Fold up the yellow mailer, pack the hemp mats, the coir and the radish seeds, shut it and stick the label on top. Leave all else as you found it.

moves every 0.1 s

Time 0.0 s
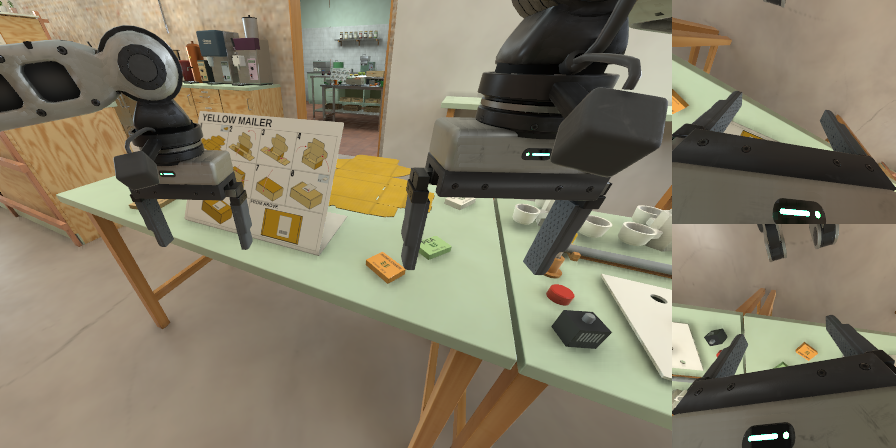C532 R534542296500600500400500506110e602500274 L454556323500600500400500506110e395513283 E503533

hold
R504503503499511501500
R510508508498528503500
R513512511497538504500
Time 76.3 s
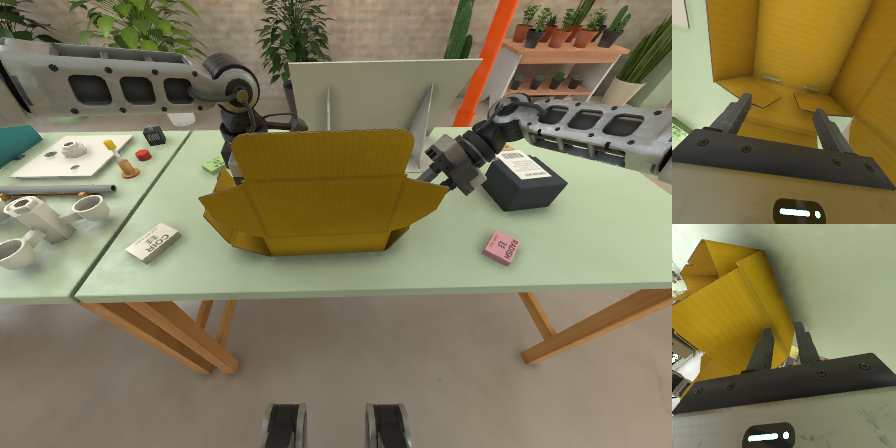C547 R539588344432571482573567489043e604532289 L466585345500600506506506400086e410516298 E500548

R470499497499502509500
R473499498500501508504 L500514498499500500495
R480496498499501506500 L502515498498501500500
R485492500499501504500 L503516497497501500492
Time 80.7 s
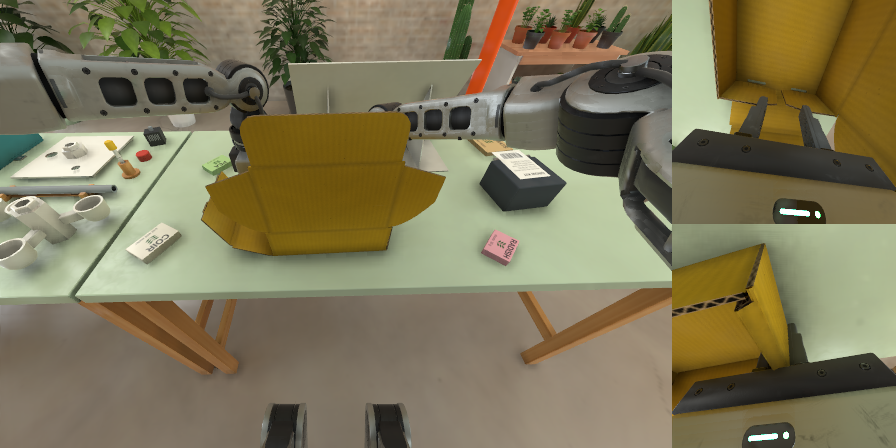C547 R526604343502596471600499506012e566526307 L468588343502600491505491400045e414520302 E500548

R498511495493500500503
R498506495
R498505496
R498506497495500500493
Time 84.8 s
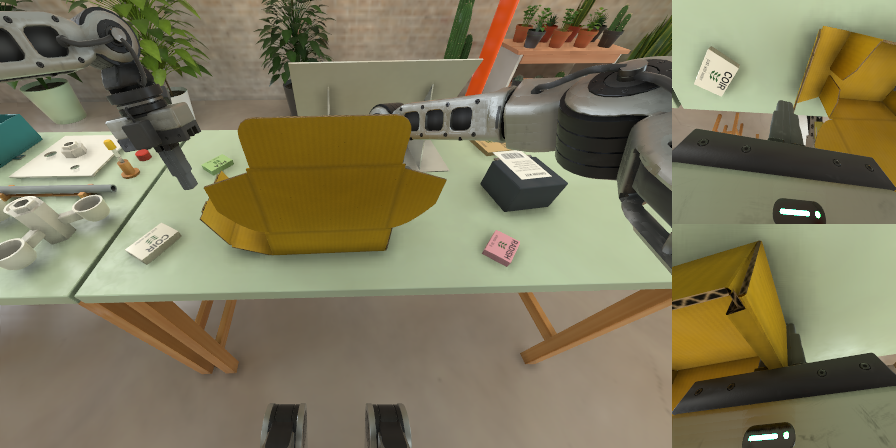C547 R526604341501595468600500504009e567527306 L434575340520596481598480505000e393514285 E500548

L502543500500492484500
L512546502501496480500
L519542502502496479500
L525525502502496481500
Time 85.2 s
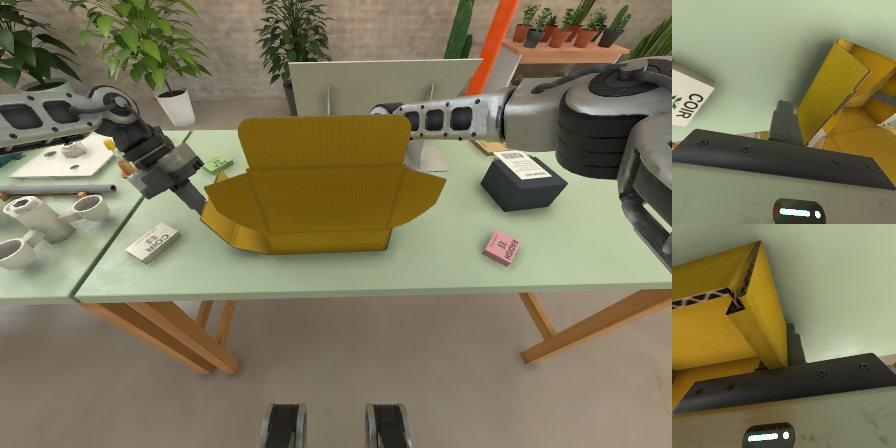C547 R526604341501595468600500504009e567527306 L438594339547586484588454514000e389527283 E500548

L529506502501497485514e500510501
L528490502501498488500
L525480501501498490518
L527482501501498491500
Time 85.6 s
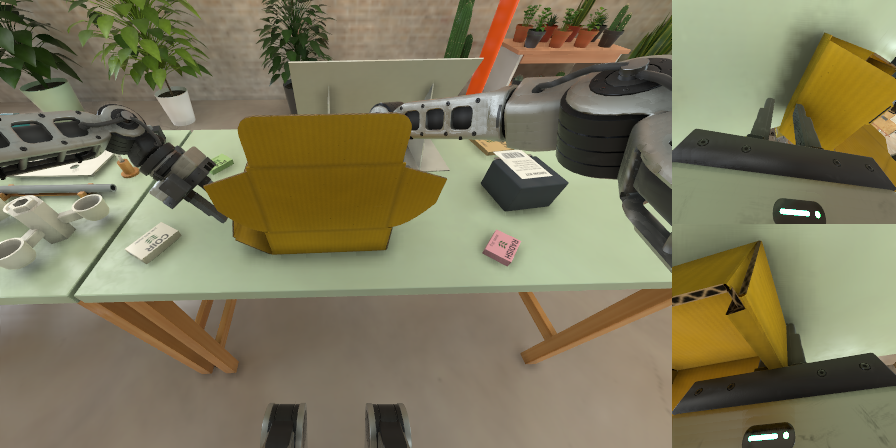C547 R526604341501595468600500504009e567527306 L449590340564576487577438517030e389529282 E500548

L529488501500498491514
L530496500500499491500
L529500500500499491504
L524498500500499493500
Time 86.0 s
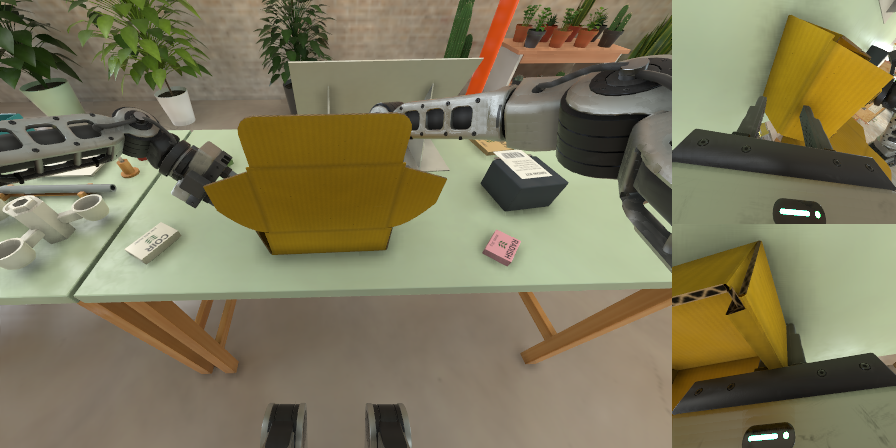C547 R526604341501595468600500505009e567527306 L462587340574566489567428518048e390532284 E500548

L517494501500499495500
L514491501
L512493501500500500510
L511498504499501505500
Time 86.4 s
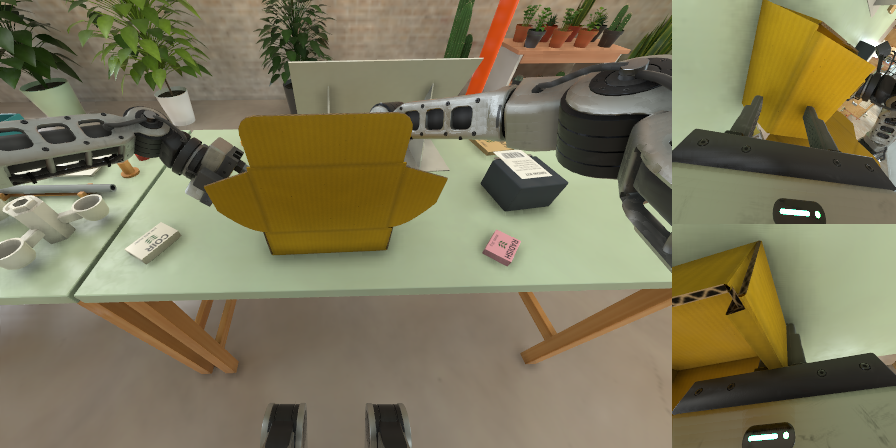C547 R526604341502595468600500505009e567527306 L469584340577563490564425519058e391532285 E500548

L510504507498502512500
L509508506497504519500
L508512502496506525500e532476525
L507517500495507527500e539476526
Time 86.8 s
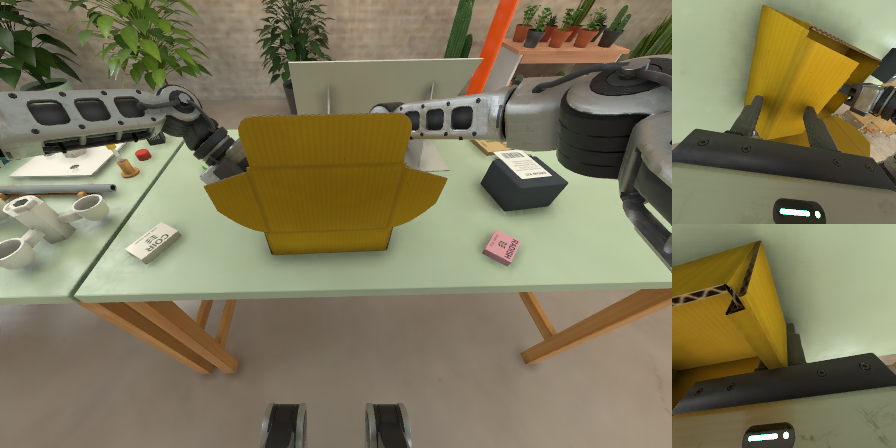C547 R526604341501595468600500505009e567527306 L473587341557580483582445517058e401525294 E500548

L505520498494507527503e542483524
L501520497495506524500e536491518
L499518497498506521497
L498518497499506519500
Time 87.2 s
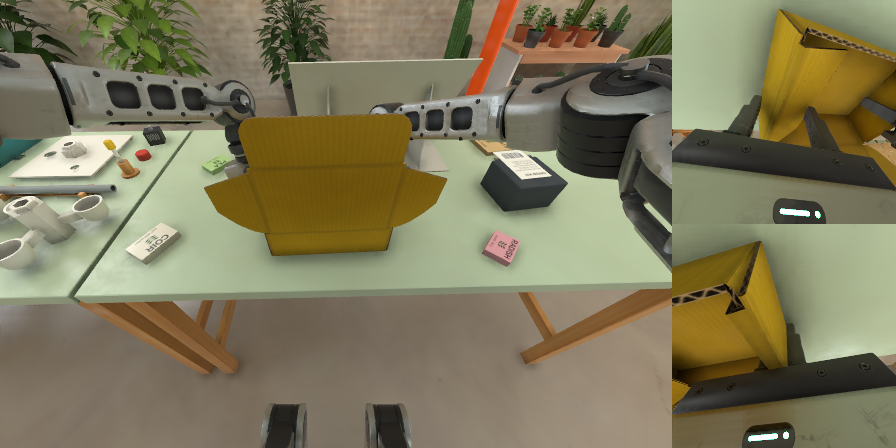C547 R526604341502595468600500505009e567527306 L474594340524594475597479511061e417520302 E500548

R500507498497500500500 L498518497499505517490
L497519498499503513500
L496519498499502509496
L493513498498502505500
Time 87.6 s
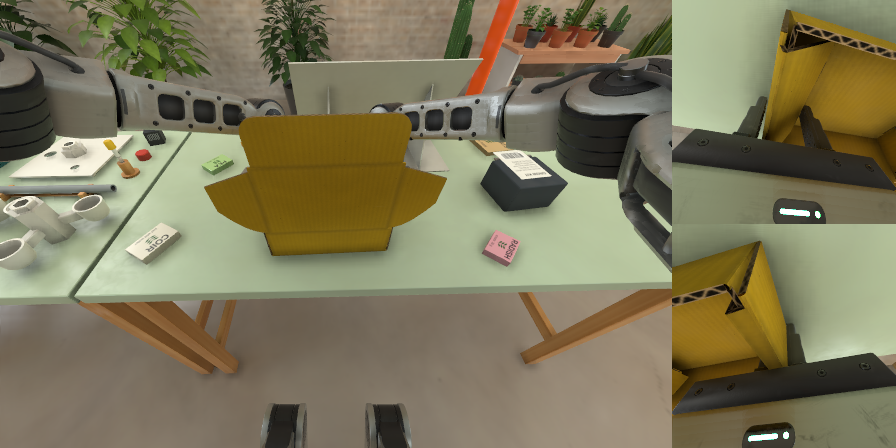C547 R526604341502595468600500505009e567527306 L473602339503596473600498505047e426521305 E500548

L491505498496501501482
L491501497495500500500
L492500497495500500490
L493501497496500500490
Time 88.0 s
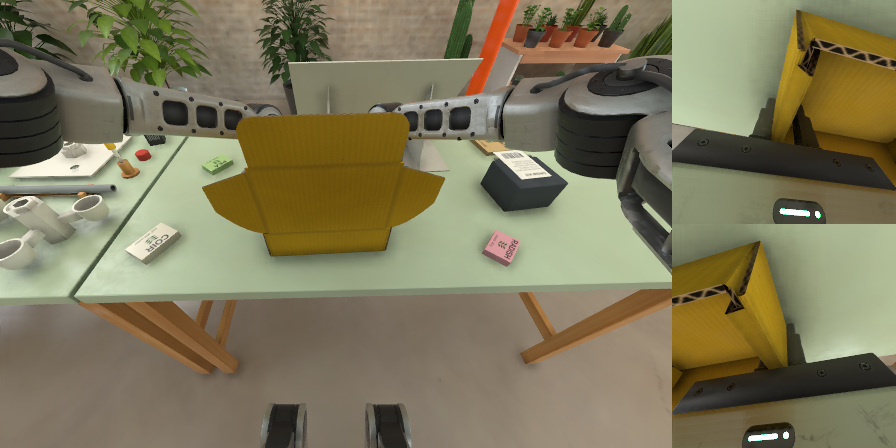C547 R526604341501595468600500505009e567527306 L470603338501595468600500505023e426522305 E500548

L496501499497500500490
L496501499498500500490
R502507498 L499501500498500500492
hold
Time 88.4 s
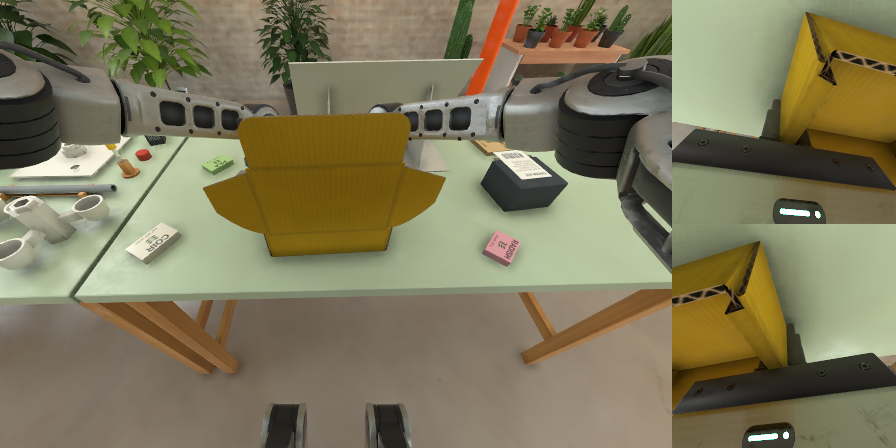C547 R526604341502595468600500505009e567527306 L469603338502594467600500505010e426523305 E500548

hold
L501504500
L501508500499501500497
L502513500
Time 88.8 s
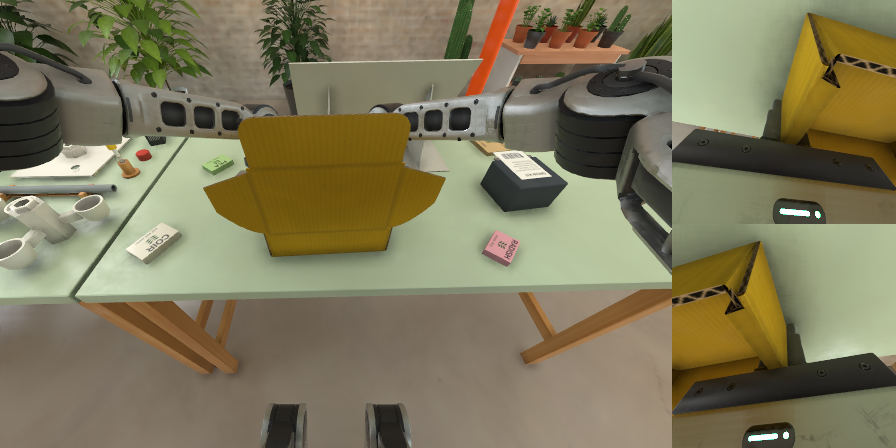C547 R526604342501595468600500505009e567527306 L468603338502594466600500505009e426523305 E500548

L502518500
L502519500
hold
hold
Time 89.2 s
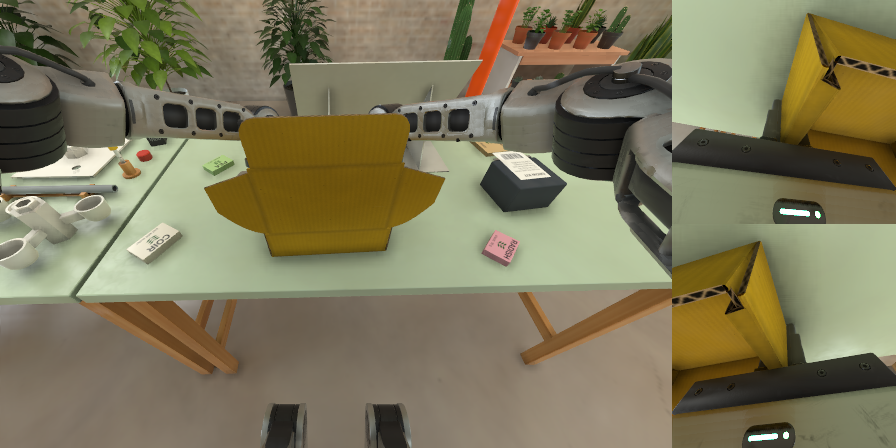C547 R526605342501595468600500505009e566527307 L468604338502594467600500505009e426524306 E500548

L501513499499500500506
L501508499
L501505499
L500504499498501500493
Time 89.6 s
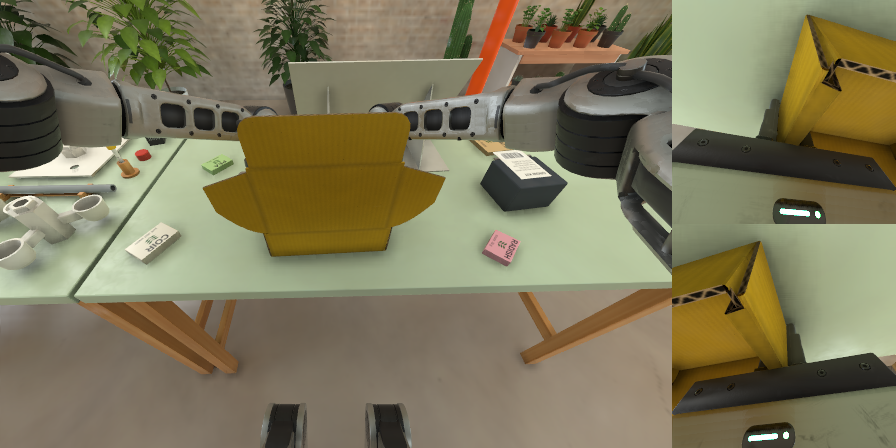C547 R526604341501595468600500505009e567527306 L468604338502594467600500506015e426523305 E500548

L501505499
L502507499
L502512499
L502517499498501500497
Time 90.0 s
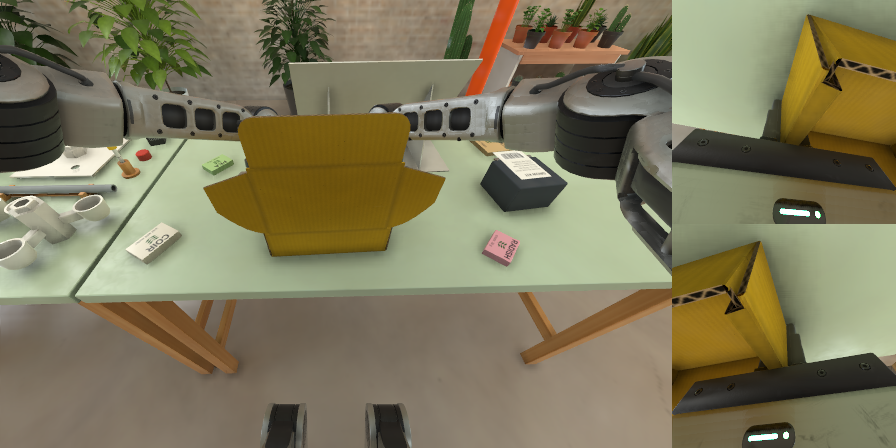C547 R526604342501595468600500505009e567527306 L468604338502594467600500505009e426523306 E500548

L502518499498501500505
hold
hold
hold
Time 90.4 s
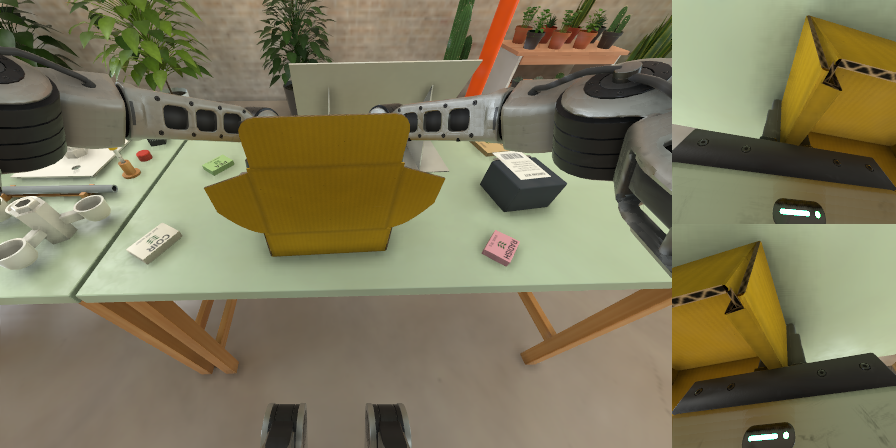C547 R526605342501595468600500505009e566527307 L468604339501595468600500505009e426524306 E500548

hold
hold
L501510499498500499510
L501504498498500499506
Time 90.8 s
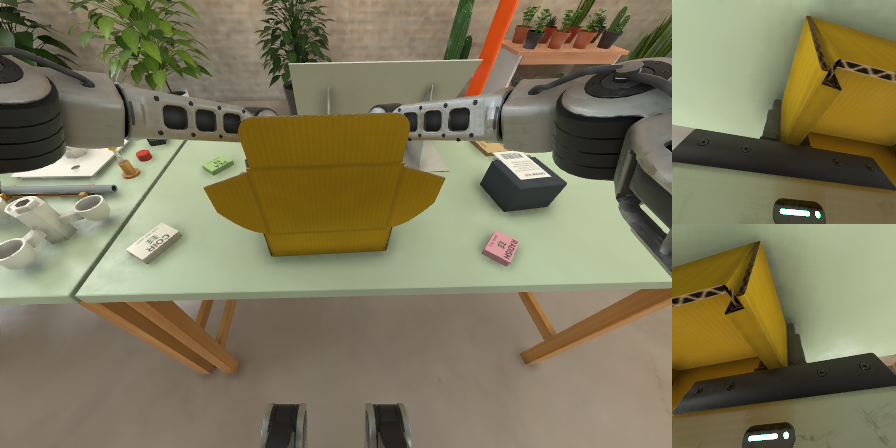C547 R526604342501595468600500505009e566527306 L468604338502595468600500505018e426523306 E500548

L501503498
L501503498497500500492
L501505499
L502507499
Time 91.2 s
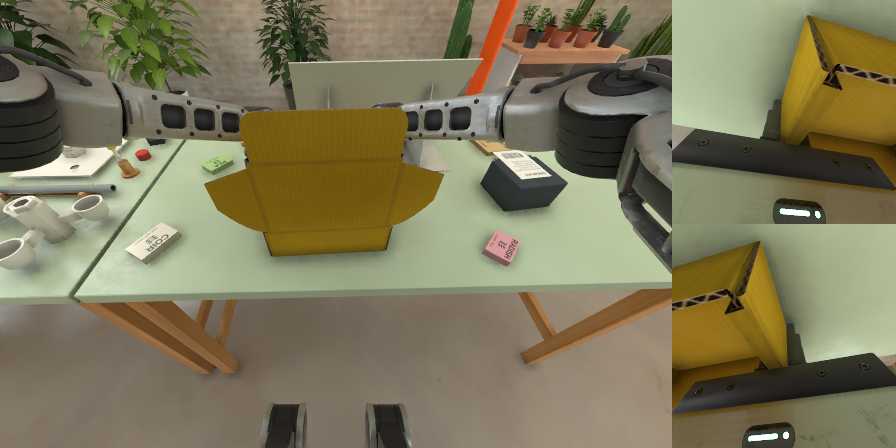C547 R526604341502595468600500505009e567527306 L468604338501595467600500505009e426523305 E500548

L502512499
L502517499498501500497
L502518499498501500497
hold
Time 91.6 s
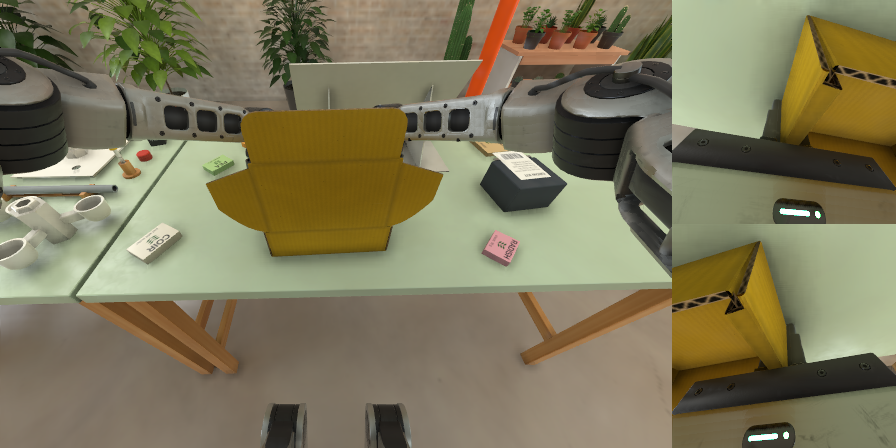C547 R526605342501595468600500505009e566527307 L468604339501595467600500505009e426524306 E500548

hold
R501504498 L501509499
R504501497 L504501498498500499496
R515501493 L516499493
R528501489497499500500 L528499488
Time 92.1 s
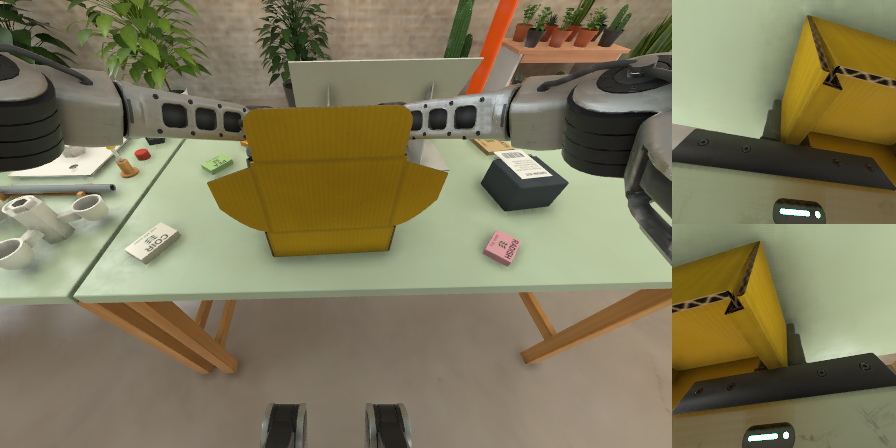C547 R529604340502595468600500505009e570526305 L471604337502594467600500505009e427523305 E500548

R533502488 L534500487499500500500e520495504
R533502488e527492492 L533500488499500500500e519496503
R533502488 L533500487
R533502488498499500500 L533501487500500500500
